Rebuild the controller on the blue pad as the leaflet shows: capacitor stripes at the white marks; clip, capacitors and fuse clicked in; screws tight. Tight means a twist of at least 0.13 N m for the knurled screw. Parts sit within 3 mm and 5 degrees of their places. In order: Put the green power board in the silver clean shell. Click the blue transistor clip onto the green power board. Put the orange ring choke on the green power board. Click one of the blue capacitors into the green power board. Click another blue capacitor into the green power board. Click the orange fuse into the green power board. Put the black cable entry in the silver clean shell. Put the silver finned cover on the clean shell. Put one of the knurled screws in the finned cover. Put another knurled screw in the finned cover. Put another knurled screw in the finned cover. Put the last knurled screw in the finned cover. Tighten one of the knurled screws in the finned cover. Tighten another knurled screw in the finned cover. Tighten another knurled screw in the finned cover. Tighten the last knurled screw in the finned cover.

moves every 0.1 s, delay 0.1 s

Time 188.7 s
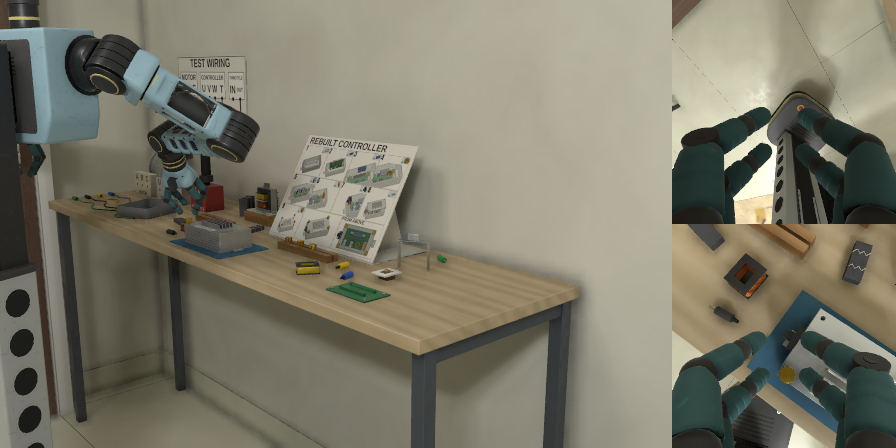C512 R402587736512587548597500475028t519478631i519522631m481522631r481479631e444533651 L286566759500600500600500509022t518519631i519481631m481481631r481519631e224503715

hold
hold
hold
R506498499498495497500t500492500i500508500m500508501r500491500
R512496500495488493500
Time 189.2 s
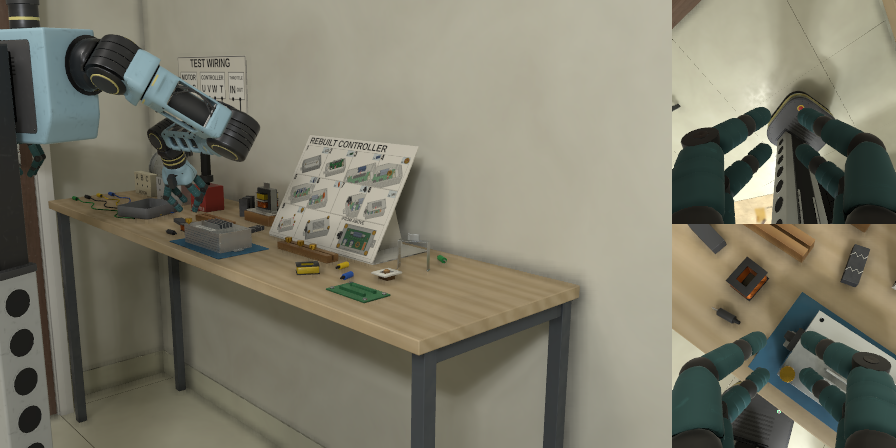C512 R402585736512587548597500475028t519478631i519522631m481522631r481479631e444533651 L286566759500600500600500509022t518519631i519481631m481481631r481519631e224503715

R523493501491477487500m500507500e510479506
R532491501487467482500e513472507
R539492497483458478500e515468504
R542494491481453477500m500501500
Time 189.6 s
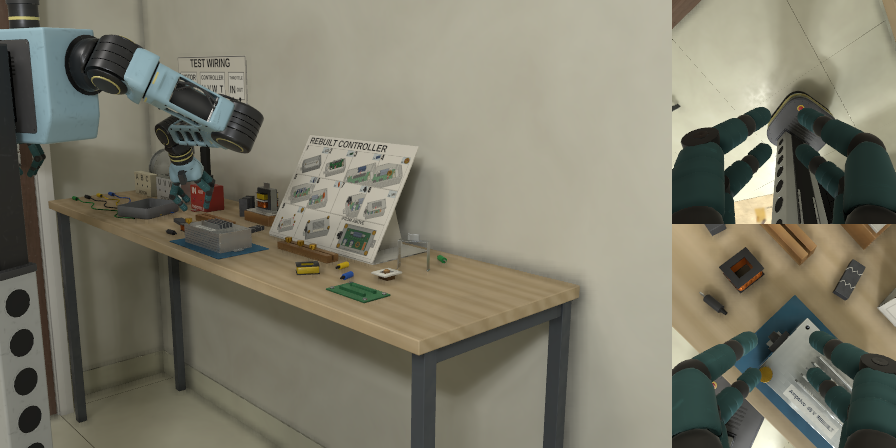C512 R408583736513589543599486497043t519470631i519529631m481529631r481470631e447527652 L286566759500600500600500509022t518519631i519481631m481481631r481519631e224503715

R543496484480451478500
R543497480479450480500
R542498478478449481500
R542499478478448483500
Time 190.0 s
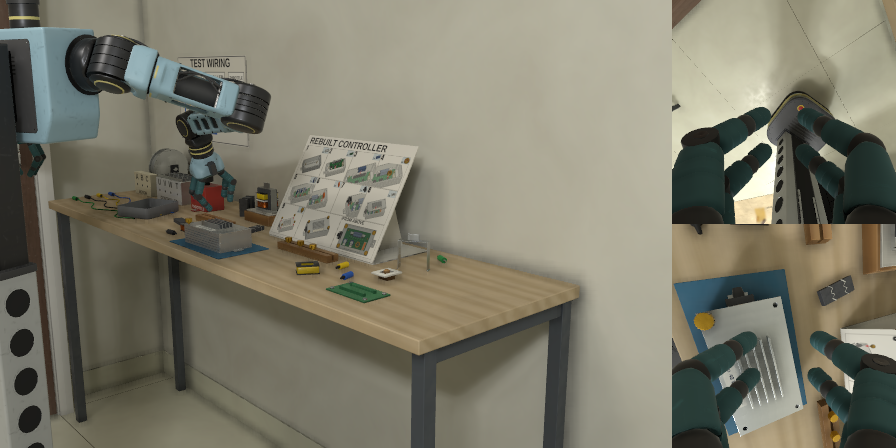C512 R422582732516594531579469553044t519470631i519530631m481530631r481470631e452518650 L286566759500600500600500509022t518519631i519481631m481481631r481519631e224503715

R542499478477447485500e508479492
R542499477477447487500e507480493
R542499477476447489500
R542499477476447490500
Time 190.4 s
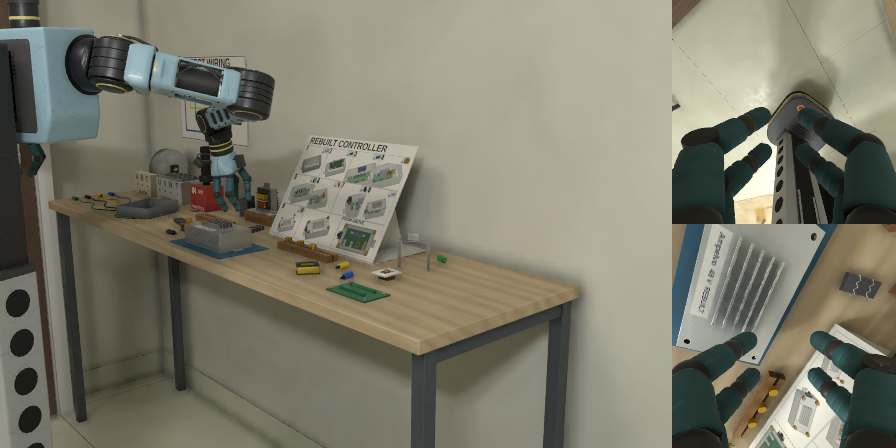C512 R436582725520597517527478594044t519470631i519530631m481530631r481470631e455511647 L286566759500600500600500509022t518519631i519481631m481481631r481519631e224503715

R542499478475446492500
R542499478475446494500
R542500478474447497500
R541500478474447499500
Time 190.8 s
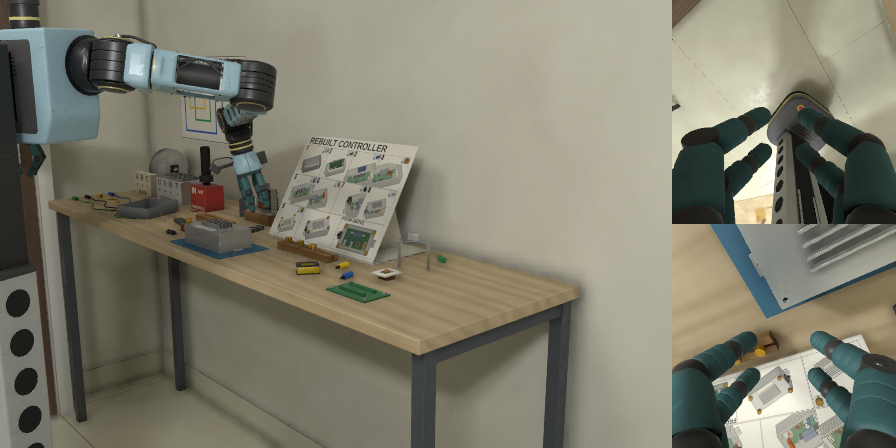C512 R448582718523597504473502596044t519470631i519530631m481530631r481470631e456507644 L286566759500600500600500509022t518519631i519481631m481481631r481519631e224503715

R541500477473447500500e501491501
R542499478473447502500e500492503
R542500477473447504500e500493505
R541500478473448506500
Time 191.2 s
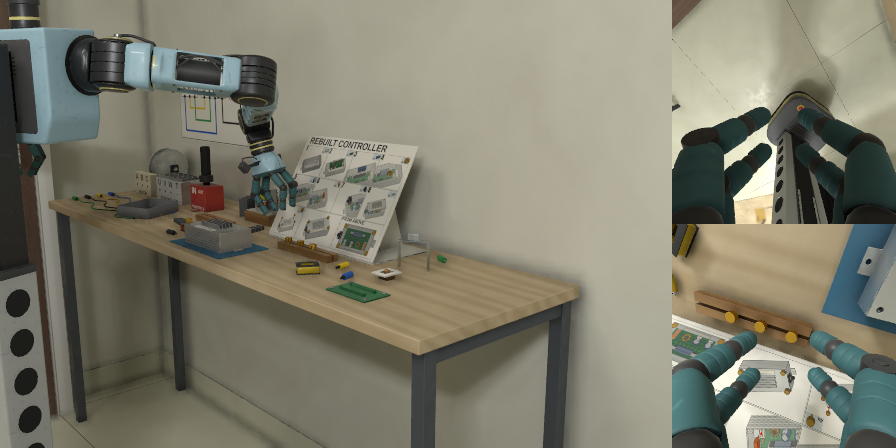C512 R464582709526596488419528552044t519470631i519530631m481530631r481470631e457504644 L286566759500600500600500509022t518519631i519481631m481481631r481519631e224503715

R540500476472448508500
R538500475472449510500
R533500472472451511500
R527502470473454512500
